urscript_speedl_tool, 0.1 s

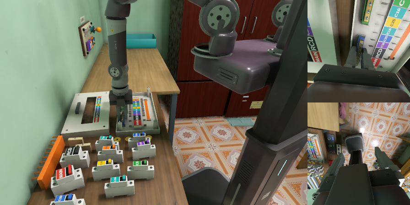R 337 132 1030, 0 100 0, 89 0 46, 94. L -131 476 664, 1 100 0, 99 -1 12, 19. Base. Camera 502, 1 52 86, 100 -2 0

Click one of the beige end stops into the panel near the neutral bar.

speedl(in_tool([0.000, 0.000, 0.000, 0.00, 0.00, 0.00]), a=5) # right
rq_move(0) # right
speedl(in_tool([0.000, 0.000, 0.000, 0.00, 0.00, 0.00]), a=5) # left
rq_move(179) # left
set_base([0.000, 0.000, 0.00])
